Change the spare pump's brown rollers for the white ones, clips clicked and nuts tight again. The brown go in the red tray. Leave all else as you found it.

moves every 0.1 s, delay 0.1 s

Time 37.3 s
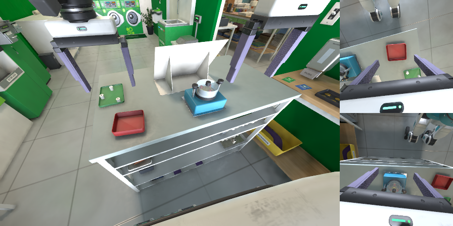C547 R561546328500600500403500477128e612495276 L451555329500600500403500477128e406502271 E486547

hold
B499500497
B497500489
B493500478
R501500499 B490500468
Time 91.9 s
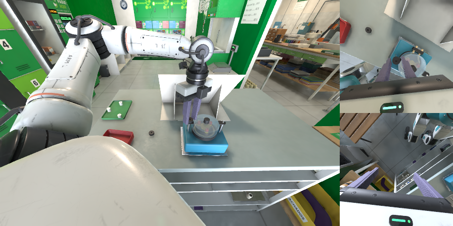C539 R615549220500600500434500575128e593498150 L520583338500600500592500539037e446511341 E548539

L500501500500554500500
L500500500500554500500
L500500500500554500500
L500500500500554499500e499504501
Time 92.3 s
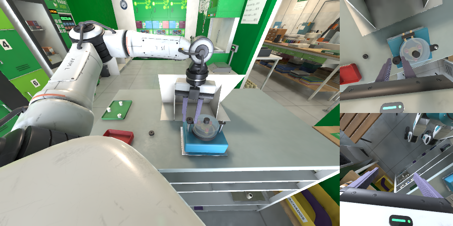C539 R615550220500600500434500575128e593498150 L520583338500600500591500459037e446514342 E548539

L500500500500554500500
L500500500500554500500
L500500500500553500500
L500500500500553500500e499503501
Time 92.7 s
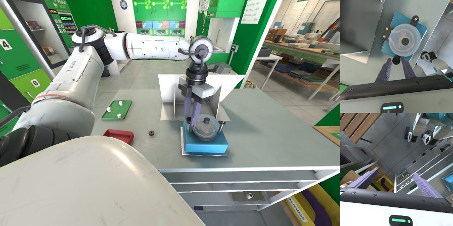C539 R615549220500600500434500575128e593498150 L520583338500600500532500405037e445516343 E548539

L500500500500554500500
L500500500500554500500
L500501500500554500500e500503501
L500500500500554500500
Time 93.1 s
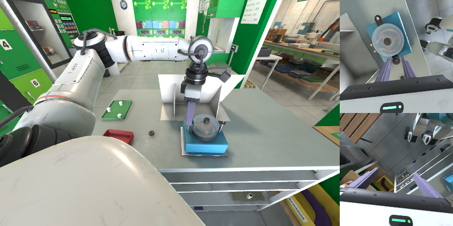C539 R615550220500600500434500575128e593498150 L520583338500600500452500412037e445518344 E548539

L500500500500554500500
L500500500500554500500
L500500500500554500500e501501500
L500500500500554500500
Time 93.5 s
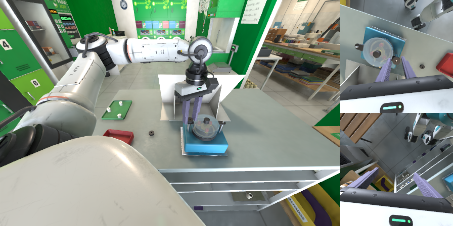C539 R615550220500600500434500575128e594498149 L520583338500600500403500476037e445520344 E548539

L500500500500554500500
L500500500500554500500
L500500500501554500500
L500500500501554500500e501500500
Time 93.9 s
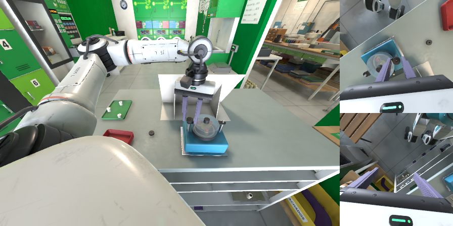C539 R615549220500600500434500575128e593498150 L521583338501600500416500555037e446522345 E548539

L499500500500554501500
L500500500500554501500
L500501500500549500481
L500500500500528500500
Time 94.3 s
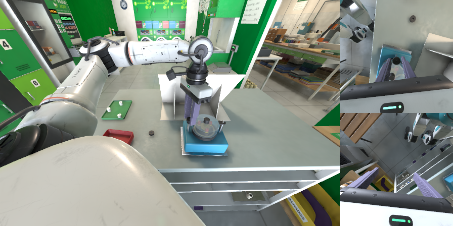C539 R615549220500600500434500575128e593498150 L520583338500600500481500598037e446523345 E548539

L500500500500502500500
L500500500500475500500e500495499
L500500500500455500500
L500500500500447500500
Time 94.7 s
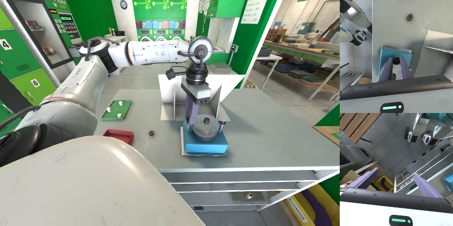C539 R615550220500600500434500575128e594498150 L520583338500600500453500588025e446522345 E548539

L500500500500446500500
L500500500500446500490e499496499
L500500500500446500500
L500500500500446500500e499494498
